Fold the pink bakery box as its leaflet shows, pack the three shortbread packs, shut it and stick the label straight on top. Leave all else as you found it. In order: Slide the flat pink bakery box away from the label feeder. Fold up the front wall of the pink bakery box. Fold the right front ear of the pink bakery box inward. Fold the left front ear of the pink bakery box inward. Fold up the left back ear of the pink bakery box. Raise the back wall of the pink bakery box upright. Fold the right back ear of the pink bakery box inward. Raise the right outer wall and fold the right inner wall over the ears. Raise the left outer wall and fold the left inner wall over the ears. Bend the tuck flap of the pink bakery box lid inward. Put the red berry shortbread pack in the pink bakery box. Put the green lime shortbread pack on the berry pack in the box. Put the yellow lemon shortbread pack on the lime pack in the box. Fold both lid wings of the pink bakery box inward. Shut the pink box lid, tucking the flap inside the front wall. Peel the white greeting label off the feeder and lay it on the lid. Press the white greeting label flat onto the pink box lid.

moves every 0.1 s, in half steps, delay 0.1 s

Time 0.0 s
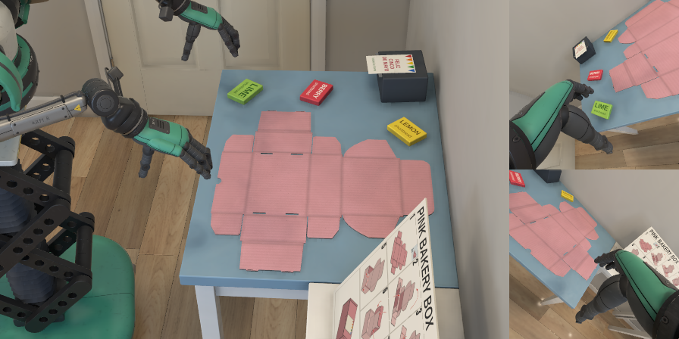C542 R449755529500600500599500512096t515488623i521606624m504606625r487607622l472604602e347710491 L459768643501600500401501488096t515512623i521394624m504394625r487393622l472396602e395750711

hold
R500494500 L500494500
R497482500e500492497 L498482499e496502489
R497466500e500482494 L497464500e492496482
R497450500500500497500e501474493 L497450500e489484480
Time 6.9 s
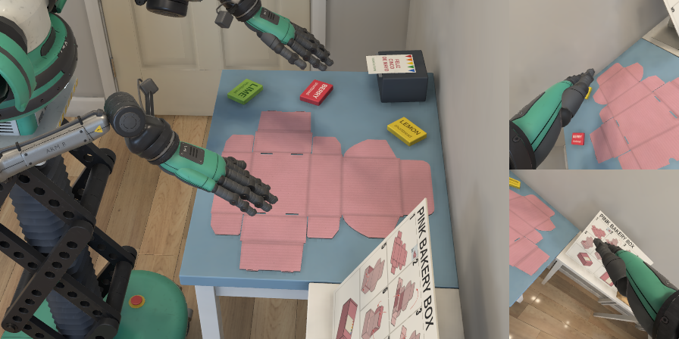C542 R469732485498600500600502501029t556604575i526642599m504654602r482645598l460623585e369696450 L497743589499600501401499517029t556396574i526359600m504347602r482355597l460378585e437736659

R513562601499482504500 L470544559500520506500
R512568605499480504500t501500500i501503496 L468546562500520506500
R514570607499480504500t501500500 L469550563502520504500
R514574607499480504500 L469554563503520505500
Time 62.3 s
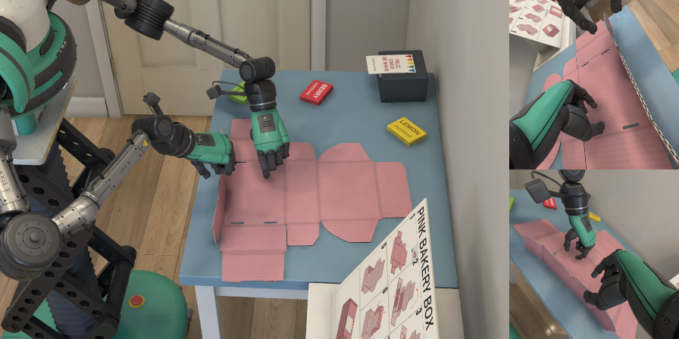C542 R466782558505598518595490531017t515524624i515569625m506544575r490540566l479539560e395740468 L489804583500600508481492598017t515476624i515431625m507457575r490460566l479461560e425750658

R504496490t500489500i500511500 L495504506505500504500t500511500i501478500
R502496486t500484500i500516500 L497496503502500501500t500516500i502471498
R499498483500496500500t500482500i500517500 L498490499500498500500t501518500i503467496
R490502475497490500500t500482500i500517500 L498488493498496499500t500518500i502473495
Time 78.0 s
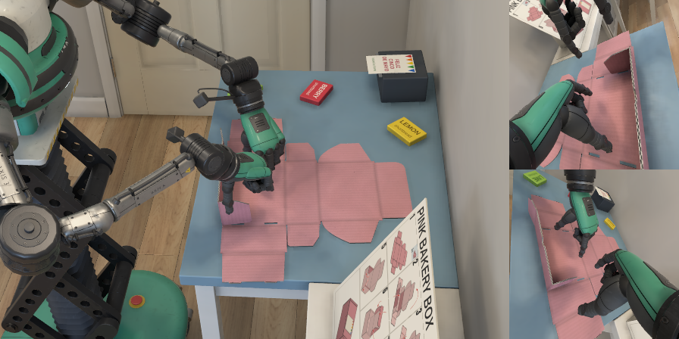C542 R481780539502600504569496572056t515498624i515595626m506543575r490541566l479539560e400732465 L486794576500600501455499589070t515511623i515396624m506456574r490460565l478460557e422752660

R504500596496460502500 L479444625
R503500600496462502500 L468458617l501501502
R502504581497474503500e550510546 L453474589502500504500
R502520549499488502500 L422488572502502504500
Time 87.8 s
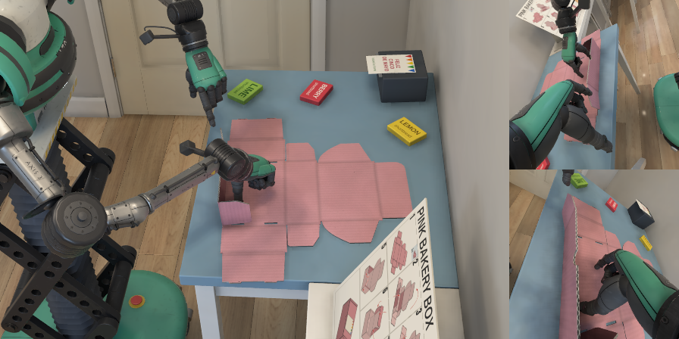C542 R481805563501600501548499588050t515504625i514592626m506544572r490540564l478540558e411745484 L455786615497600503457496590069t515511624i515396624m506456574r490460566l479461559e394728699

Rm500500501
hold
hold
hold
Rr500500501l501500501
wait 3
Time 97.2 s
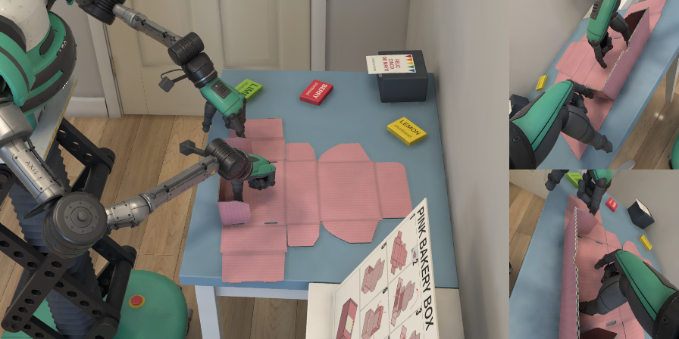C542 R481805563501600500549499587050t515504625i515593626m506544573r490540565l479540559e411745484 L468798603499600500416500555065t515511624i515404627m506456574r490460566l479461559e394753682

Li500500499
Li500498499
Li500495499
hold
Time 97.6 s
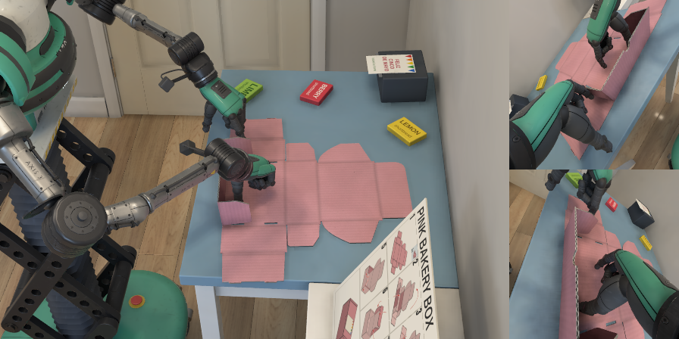C542 R481805563501600500549499587050t515504625i514593626m506544573r490540565l479540559e411745484 L468798603499600500416500555065t515511624i515405626m506456574r490460566l479461559e394753682

hold
hold
hold
hold
hold
Li501500500
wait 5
L504500495500498500500t500495501i500503501
L505498494500496500500t500490501i499507500
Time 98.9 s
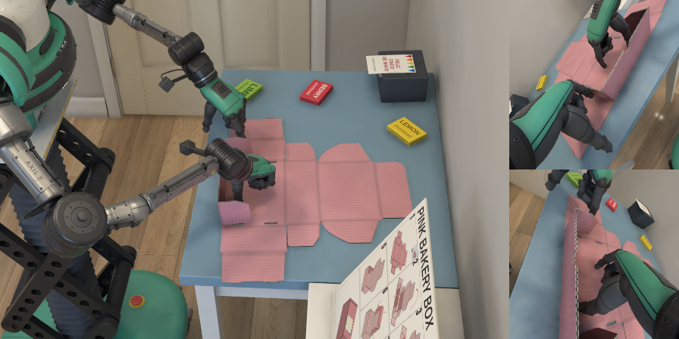C542 R481805563501600500549499587050t515504625i515593626m506544573r490540565l479540559e411745484 L468798603499600500416500555065t515510624i516404626m506456574r490460566l479461559e394753682

L506498490502496501500t500486500i499509499
L508498488502496501500t500488500
L508498488502494501500t500489500i500506499
L508496488502494501500t500488500i501510500
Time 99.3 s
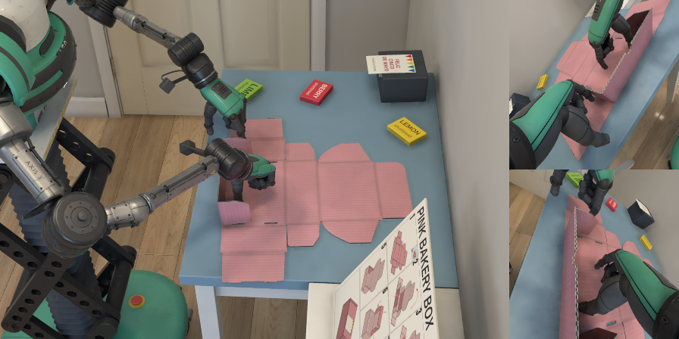C542 R481805563501600500549499587050t515504625i514593626m506544573r490540565l479540559e411745484 L469797602499600500415499552045t515495624i515414625m506456574r490460566l479461559e395754680

L505496488502494501500t500489500i501505500
L505496488502494501500t500497500i500505500
L504498490502494501500t500498500
L506498490502494501500t500502500i500501500
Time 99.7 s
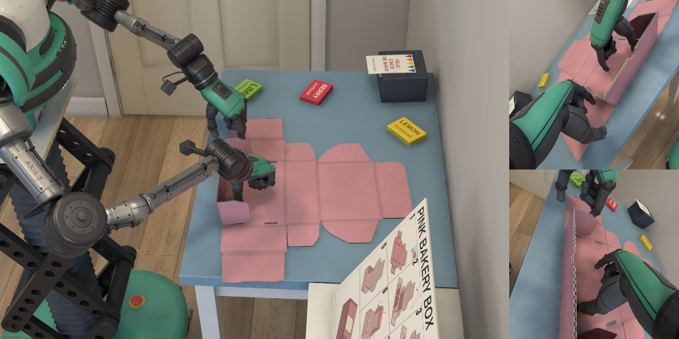C542 R481805563501600500549499587050t515504625i514593626m506544573r490540565l479540559e411745484 L469796600498600501412498548031t515486625i515423625m506456574r490460566l479461559e396756677

L505498488500494503500t500495499i501506499m500500499r500500499
L506498490500494503500t501486498i502514498m500500497r500500497l500500498
L509498489502494501500t501479496i502519496l501500497
L510498488502494501500t500502501i499493501m500500501r500500501l500500501
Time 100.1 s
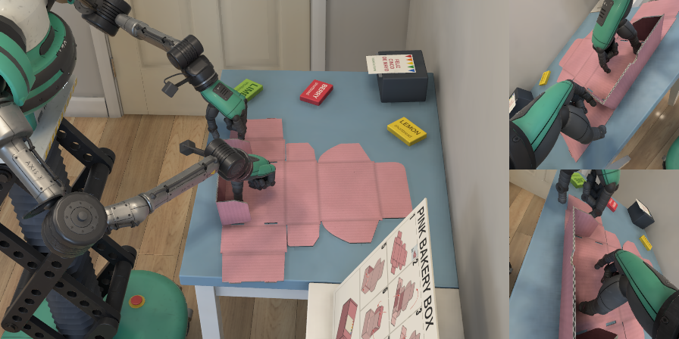C542 R481805563501600500549499587050t515504625i515593626m506544573r490540565l479540559e411745484 L470795598497600500410497544017t516477623i516433624m506456572r490460564l479461558e397757675

L510498488502494501500i498485502l500500502
L511500491502494501500t499512502i498481502
L511500491i499489500
L509500492500496500500
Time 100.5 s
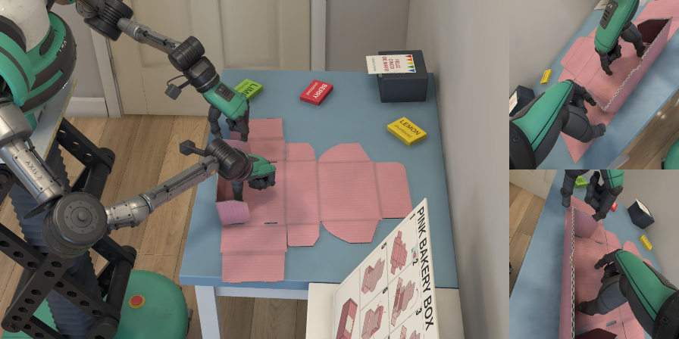C542 R481805563501600500549499587050t515504625i515593626m506544573r490540565l479540559e411745484 L471795597497600501409497540028t515482625i514421625m506456574r490460566l479461559e399759672

hold
Li500500501
Li501502500
Li501503500
Li501504500
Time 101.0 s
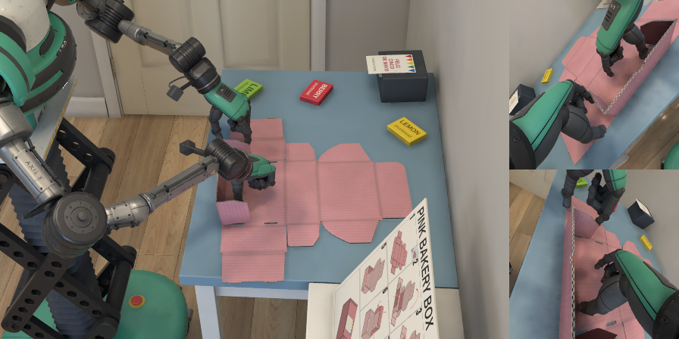C542 R481805563501600500549499587050t515504625i515593626m506544573r490540565l479540559e411745484 L472795596497600501408497539030t515483624i514419626m506456574r490460566l479461559e399759671

Li500503500
L501500477502492504500t500496500i500505500
L497500445503478508500i500505500
L495500427502472510500t500496500i500505500
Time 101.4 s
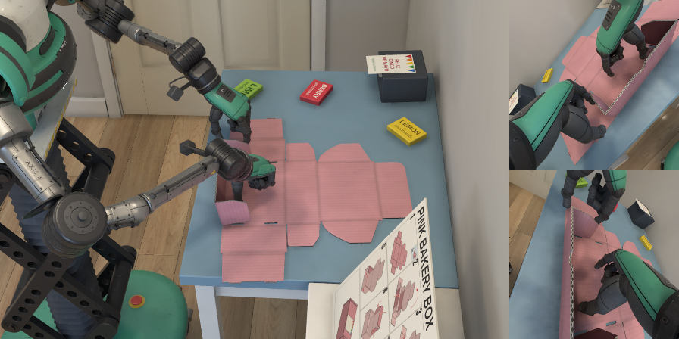C542 R481805563501600500549499587050t515503625i514593626m506544573r490540565l479540559e411745484 L471794594496600501407496536026t515481624i515423625m506456574r490460566l479461559e400762666

L496500441502478507500t500496500i500506500
L497498466502488504500t500501500i500506500
L499500486t501500500i500502500
L500500494t501493498i502507498m500500499r500500499l500500499
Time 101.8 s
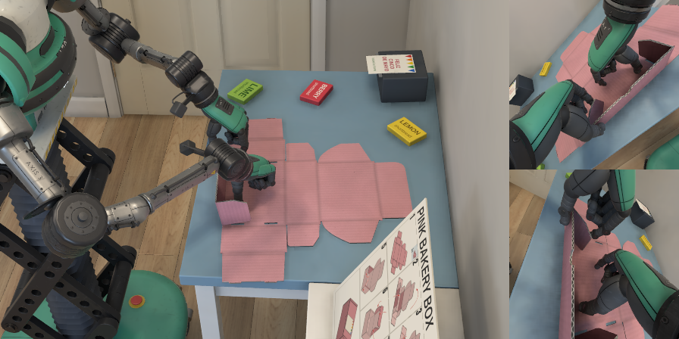C542 R481805563500600500549499587050t515504625i515593626m506544573r490540565l479540559e411745484 L470794584491600501403491523021t515479624i515429626m506456574r490460566l479461559e403765657

L500502497t501486497i502512497m500500497r500500497l501500497
L500502497t500489498i501510498
L500502497501500498500m500500497r500500497
Lt501495499i500504499m500500497r500500497l500500498
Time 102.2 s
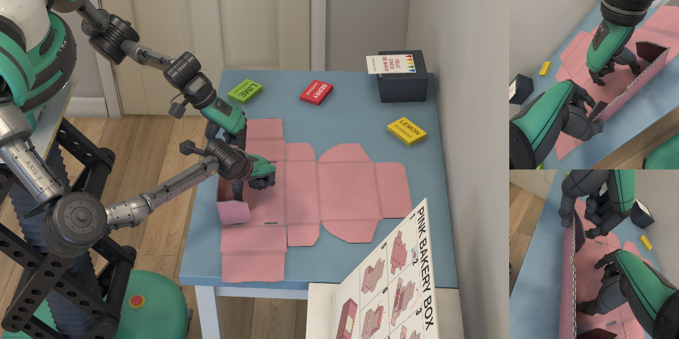C542 R481805563501600500549499587050t515504625i515593626m506544573r490540565l479540559e411745484 L469794584491600501403491523008t515470623i516438624m506456571r490460563l479461557e402765657

Lt501495499m500500497l500500498
L503500497500500500500t501495499i500504499m500500497r500500497l500500498
L500500497498500499500m500500497r500500497l501499498
Lt501495500m500500497l500499498
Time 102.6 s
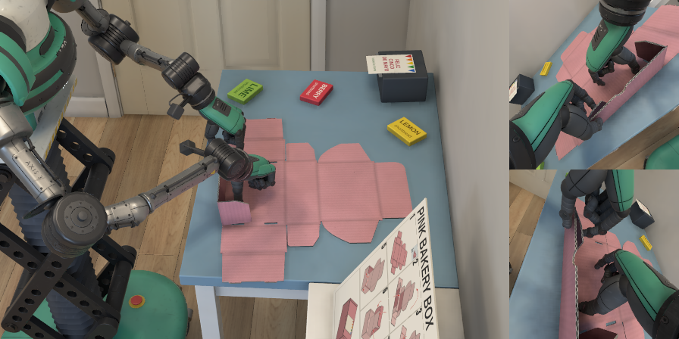C542 R481805563501600500549499587050t515504625i515593626m506544573r490540565l479540559e411745484 L469794584492600501403492523005t515468623i516440623m507456567r491460560l479461554e402765657

L500502497i500503500m500500497r499499497l500499498
L501502498500500497500t501496500i500504500m500500497l500499498
L500502497t501495499m500499498
L500502497500500497500t501494499i500505499r500499499l500499499
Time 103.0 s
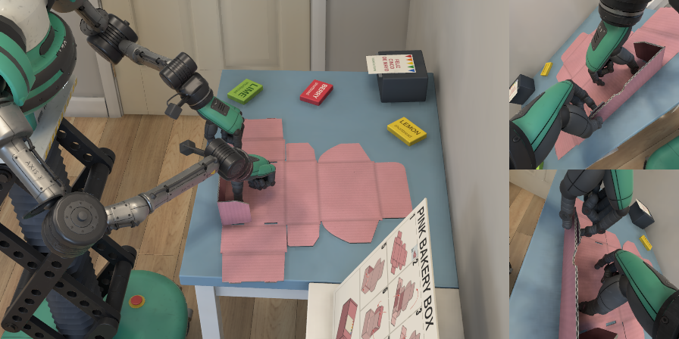C542 R481805563500600500549499587050t515504625i515593626m506544573r490540565l479540559e411745484 L468794584494600501403494523002t516466623i516442624m507456564r490459557l479459552e401765658

L501502498500500497500i501505499r500498499
L501502498t501495499
Lt501495499i501505499
Li501506499
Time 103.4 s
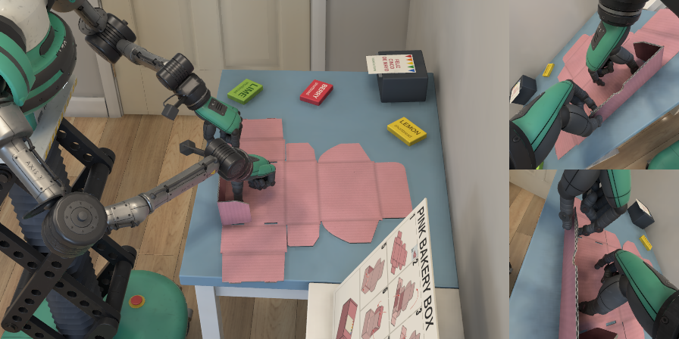C542 R481805563500600500549499587050t515504625i515593626m506544573r490540565l479540559e411745484 L468794584496600500403496523000t516464623i516443624m507455563r490457556l478458551e400765659

Lt501494498
Li501507498
Lt501493498
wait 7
L507502498t500496499i500503499
Lt501500500i500501500
L510502498t500501500i500499500
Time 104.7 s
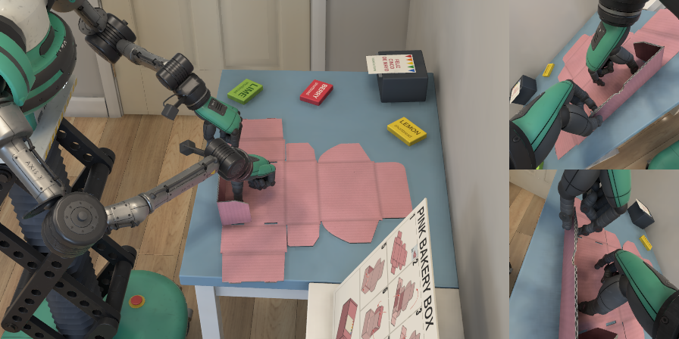C542 R481805563501600500549499587050t515504625i515593626m506544573r490540565l479540559e411745484 L468794584496600500403496523000t516464623i516443625m507455563r490457556l478458551e400765659

L510504498t500502500i500498500
L511502499500500503500t500502500i500497500
L511502499t500502500i500497500
L514502499t499509500i499490500m500500502r500500503l500502502
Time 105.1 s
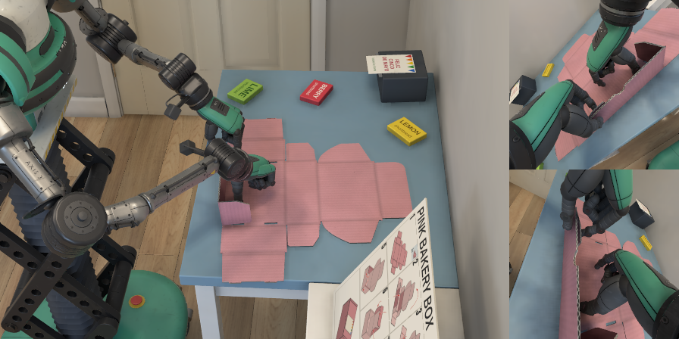C542 R481805563501600500549499587050t515504625i515593626m506544573r490540565l479540559e411745484 L469794584495600500403495523005t517468624i516440625m507455563r490457556l478458551e401765658

L514502499502500501500t498517500i499482500m500501507r500501504l501503503
L517496502t498518500i499480500m500500505r500502507l501502505
L519488506t499509500i499487500m499500506
L526468519500504500500t500501500i500499500m499500505r500499503l500500503
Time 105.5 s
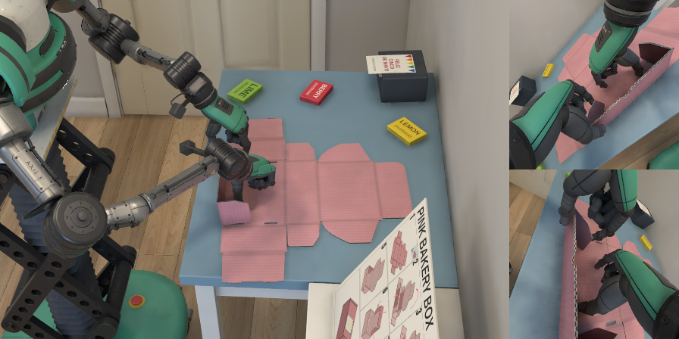C542 R481805563500600500549499587050t515504625i515593626m506544573r490540565l479540559e411745484 L472793585494600501403494523033t515485624i515419625m507456569r490459563l479461556e403765658

L532450533498512499500i500504500m500501505r500500502
L539448544495536496500t500494500i500502500r500501503l500500503
L542460549494562492500t501487498i501509499m500500499r500501501l500500501
L539470547494576489500t501480497i502517498m500500497r500500497l501499498
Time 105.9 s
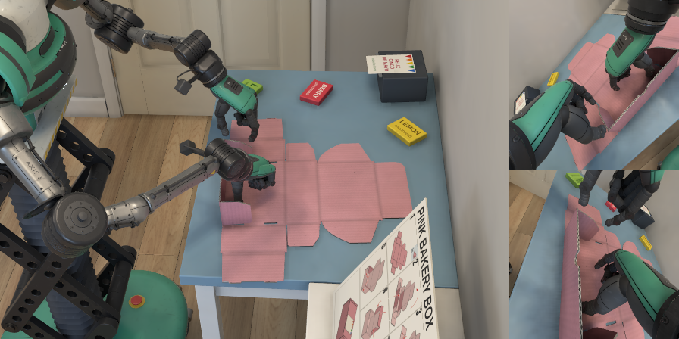C542 R481805563500600500549499587050t515504625i515593626m506544573r490540565l479540559e411745484 L478784593498600500411498545024t515479624i515424625m506457574r490460565l478461559e406759667

L533478539494572489500t500504501i500500501m500500501r500500501l500500501
L523486522495546493500m500500502
Li499491501r500500502l500500502
Lr500500501
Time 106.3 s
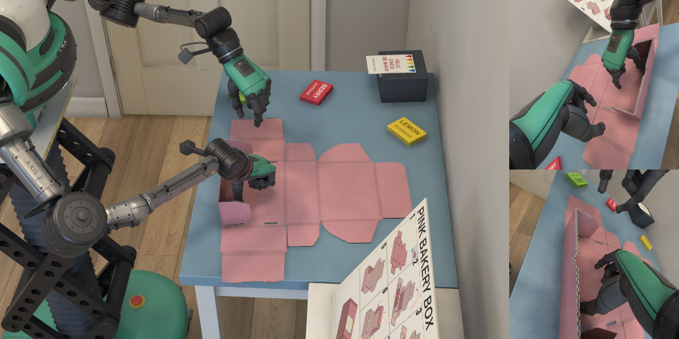C542 R481805563501600501549499587050t515503625i515593626m506544573r490540565l479540559e411745484 L482781598503600497431504572026t515481625i515425626m506457574r490460566l478461559e407752676

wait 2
R492538488502500501500
R494538489499500502500
R495538490497500503500
R495540490496500505500
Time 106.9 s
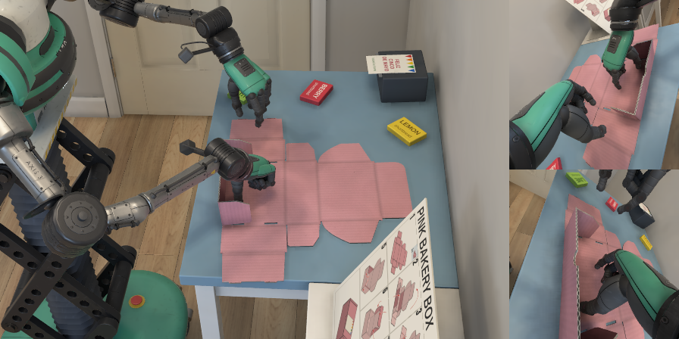C542 R481805563500600500549500587050t515504625i514593626m506544573r490540565l479540559e411745484 L482781598502600497431504572028t515483625i515424625m506457574r490460566l479461559e407752676

hold
hold
R495540490
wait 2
L543514508494520498500t500493500i500505500
